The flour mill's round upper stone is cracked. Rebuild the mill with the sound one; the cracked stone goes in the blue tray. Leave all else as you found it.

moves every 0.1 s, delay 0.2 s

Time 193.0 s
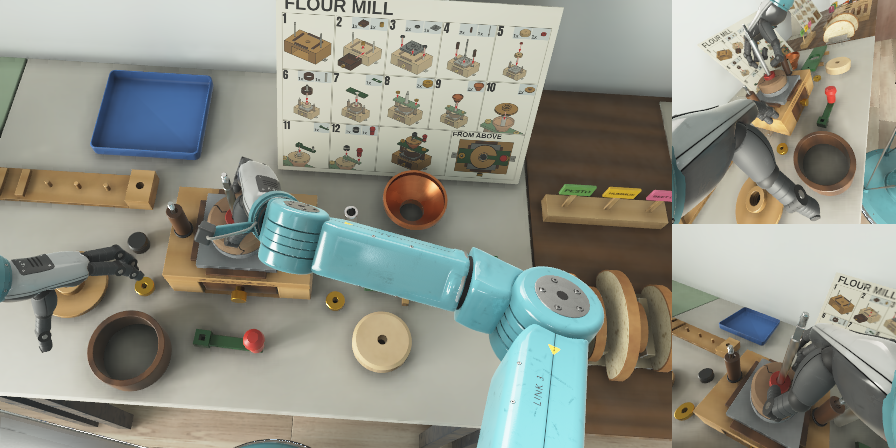C566 R465694341453588503506500600032t516514609i516579609m506543574e555654290 L417698311518596481434497425096t515526615i521380615m504379616e335633261

R500514500t500503498m500501500 L481463532507484509500
R500511500t501503498m500500501 L481464532507484509500
R500506500t501502498i501494499m500500501 L484468528506486508500
R500502500t501504499 L487473523505488507500
Rt500504500i500495500 L491481517504491506500
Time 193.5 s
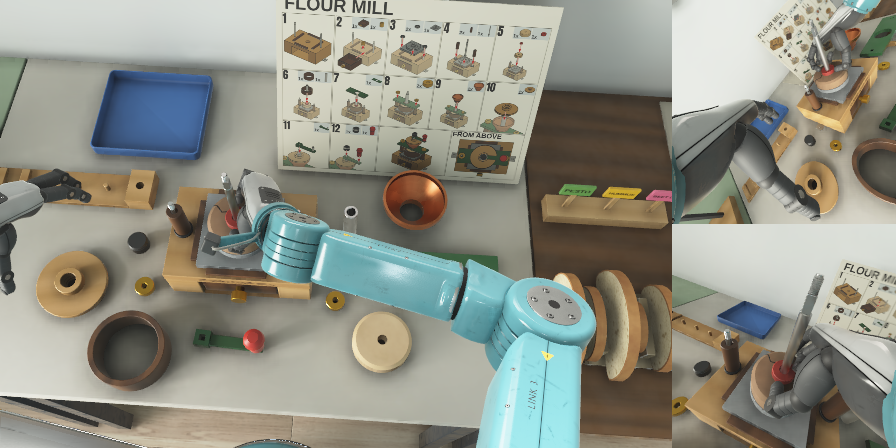C566 R465700341453588503506500600025t516519607i517574608m506543574e555658288 L406679327506600496459498409096t515526615i521380615m504379616e335628263

Ri500495500 L493487511503494504500
Rt500502500i500495500 L497494505
Rt500498500i500499500 L499498502
Rt500500499i500498498m500500499
Rt500504499i501496498m500500497
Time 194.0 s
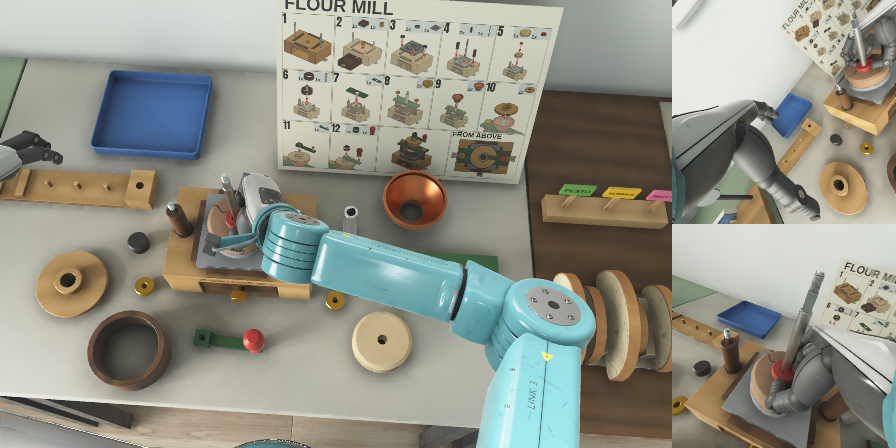C566 R465701341453588503506500600019t517521607i517568608m506543574e555658288 L403673332500600500468500405096t515526615i521380615m504379616e336628266

Rt500504499
Rm500500497
Rm500500497
Ri500496499m500500497
Rt500501499m500500497
hold
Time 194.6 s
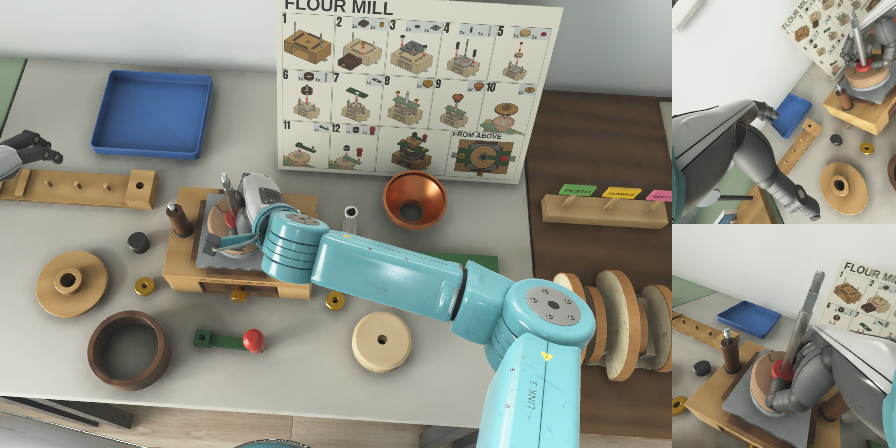C566 R465701341453588503506500600018t517523606i517568608m506544570e555658288 L403673333500600500468500405096t515526615i521380615m504379616e336628266

Rm500500497
R500497500
R500492500
R500484500
R500476500
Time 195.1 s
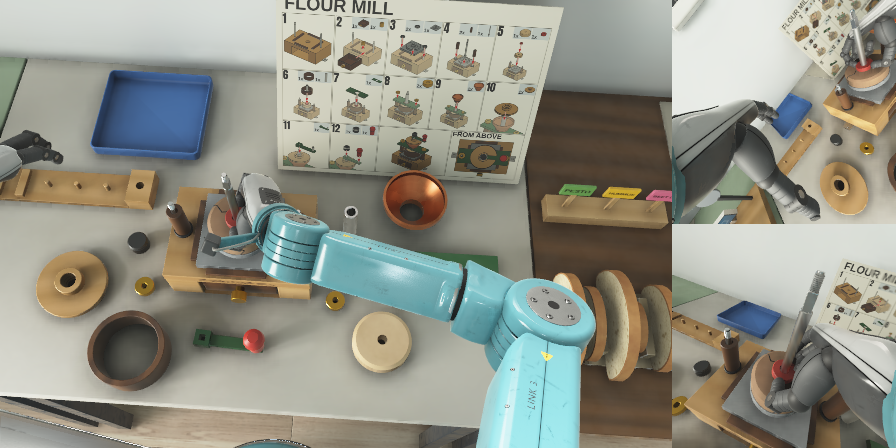C566 R465700341453588503506500600018t517523606i517568608m506544566e555657288 L403673332500600500468500405096t515526615i521380615m504379616e336628266

R500469500e502484508
R500465500e502481510
R500463500e501481509
R500463500e500481509
R500462500e500480509
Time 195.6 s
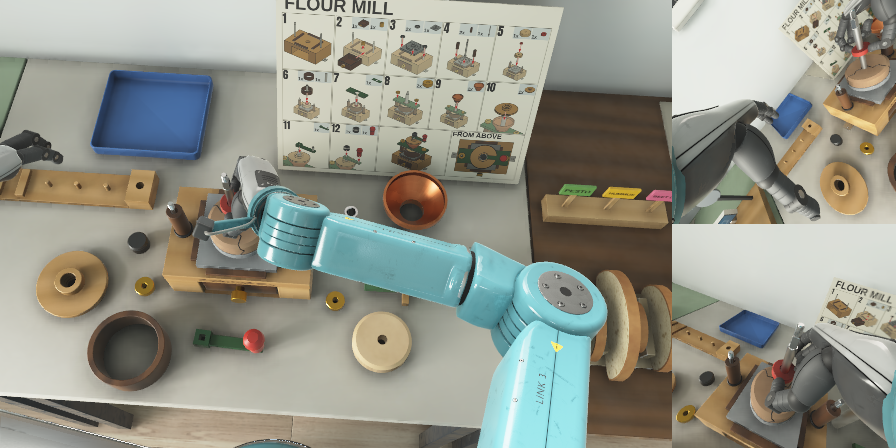C566 R465685341453588503506499600018t517523606i517568608m507544565e556650292 L403673332500600500468500405096t515526615i521380615m504379616e336628266

R500463499e499481508
R500467500e498483507
R500474500e498486505
R500484500
hold
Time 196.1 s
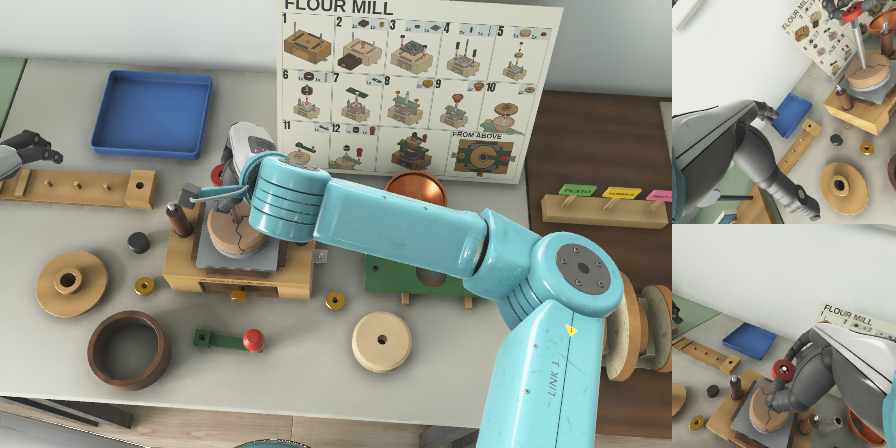C566 R465667341453588503506499600018t517523606i517568608m507544565e556641296 L403673332500600500468500405096t515526615i521380615m504379616e336628265

R500499500
hold
hold
R506498499 L506501501500499499500
R514497497 L513502501500498498500
R526495494 L522503502499497496500
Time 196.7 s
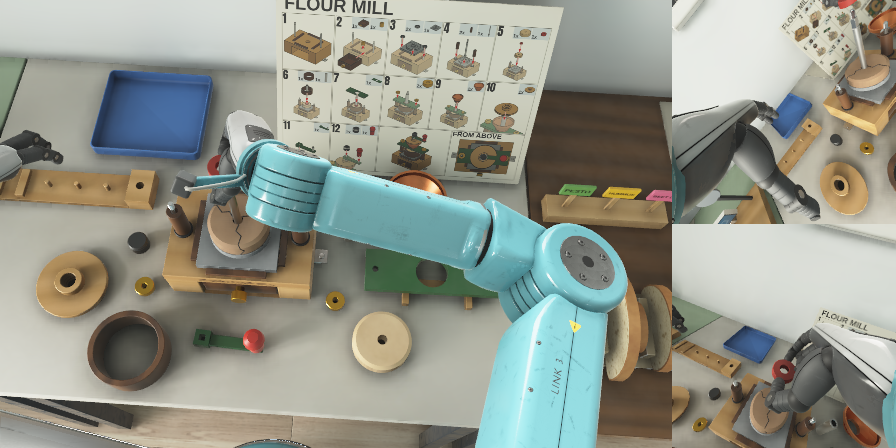C566 R466664341453588503506499600018t517523606i517568608m507544565e556640296 L404673333501600500468500405096t515526615i521380615m504379616e336628266

R536492492 L531504504498496494500
R544490491 L540505505498495492500e518512528
R548490489499500500500m500501500 L546506506498495491500
R551492488e542489466 L548506506498495490500
R551494488t500503499i501495498m500501499e540487462 L549506505498494490500
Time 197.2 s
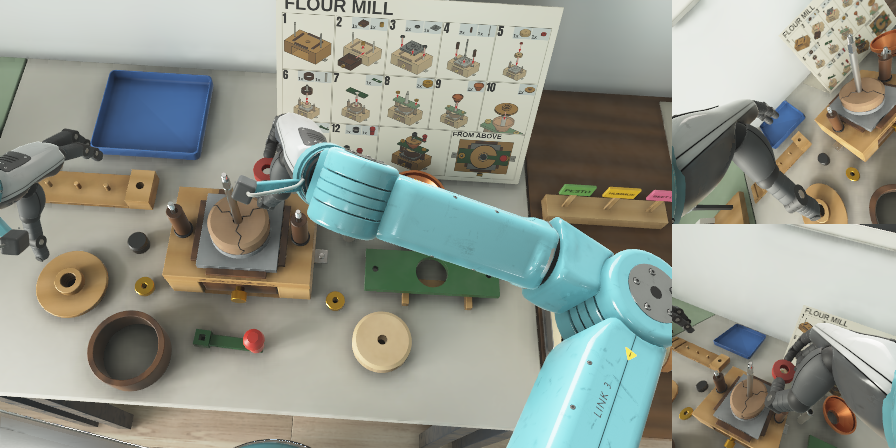C566 R485660337453588503506500600018t517523606i517568608m506544565e573637286 L421675335512599498475501403096t515526615i521380615m504379616e344634278

R551497489t500502500i501496499 L549506505499494490500
R551500489 L549506506499494490500
R552503488t499501499 L548507506498494490500
R552505488 L547506506498494490500
R551506489 L542506505499495491500e531514515
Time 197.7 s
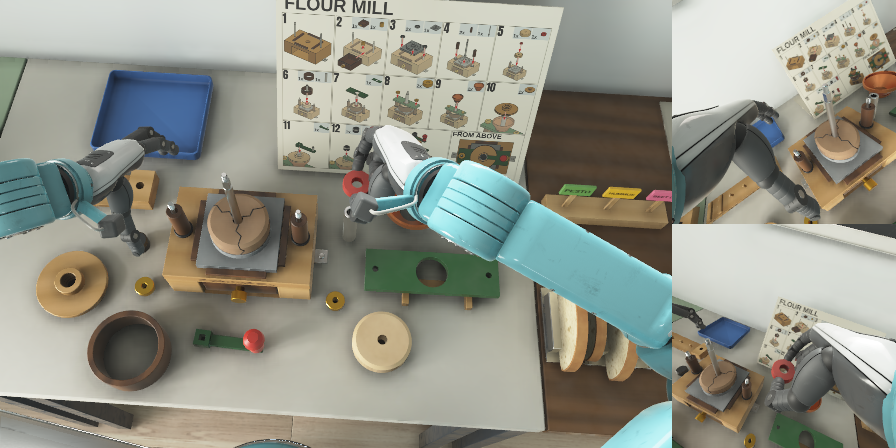C566 R512659331453588503506500600018t517523607i518568608m506545565e592632264 L447679339530595497486501401096t515526615i521380615m504379616e360645292

R551507489499501500500t499502499i500495498 L536505504499496493500
R551507489t500503499m500500499 L526503503499497495500
R551507489i501494498 L517502501499498496500
R551506488t500504498i501493497 L508501501
R551507488t500505498m500500499
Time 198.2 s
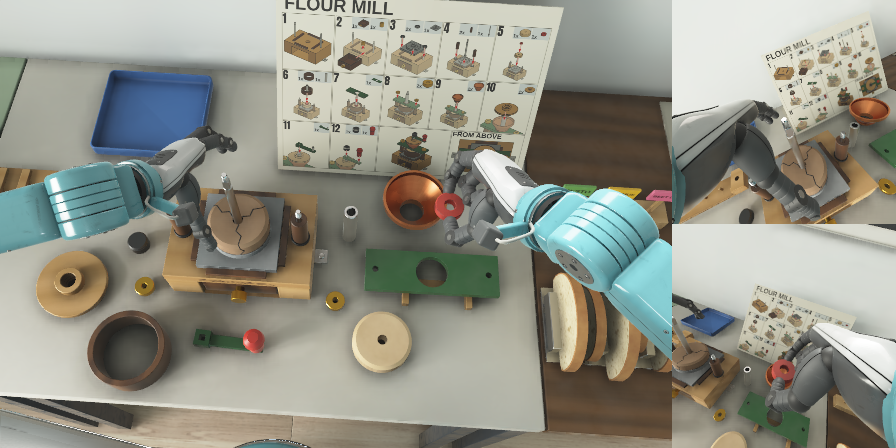C566 R539662326453588503507501600018t517523607i517568608m507545564e601623239 L465681341541591497493500400096t515526615i521380615m504379616e373650298

R551507489i501492497 L500500500
R550507489
R547506489
R541505491
R530504493
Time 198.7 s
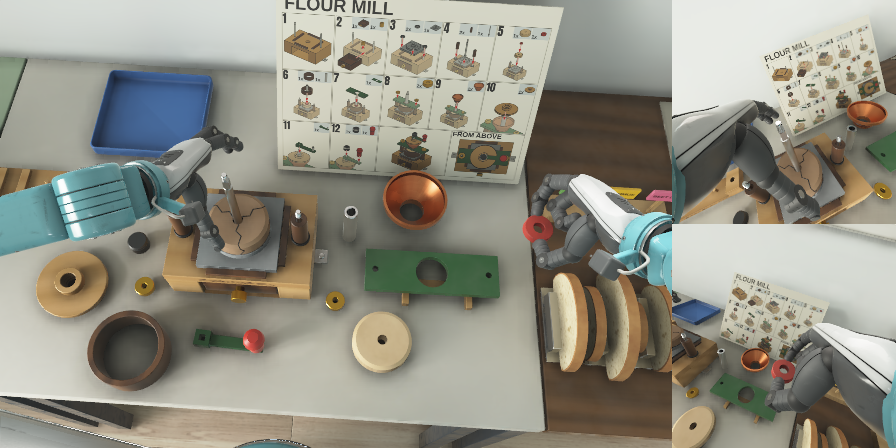C566 R565665321453588503507501600018t517524607i517568608m507545563e601615224 L465681341542591497493500400096t515526615i521380615m504379616e373651298

R520504495499500499500
R510502498
Rt499503498i501494498
R500500500t499501499i501496499
Rm500500501
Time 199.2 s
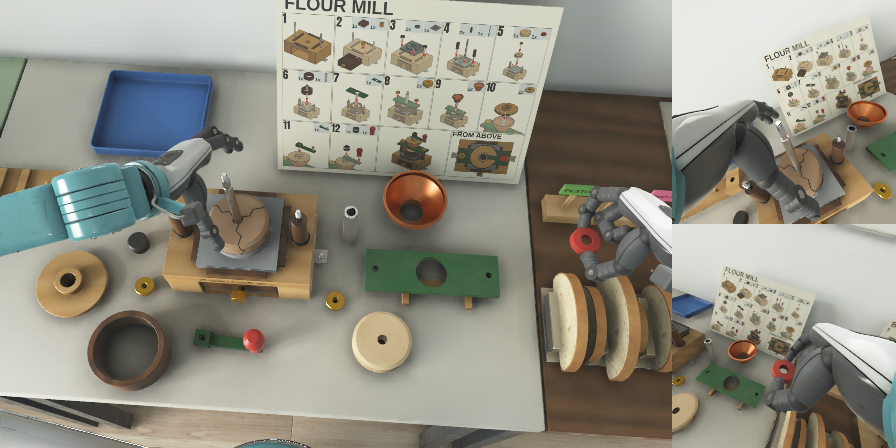C566 R575667319453588502507501600018t517524607i517568608m507545563e601614222 L465681341542591497493500400096t515526615i521380615m504379616e373651298

hold
Rm500500502 Li500501500
Lt500497502i501504503m500502502
Lt501493505i502509506m501507505
Lt500488507i502511507m502511507
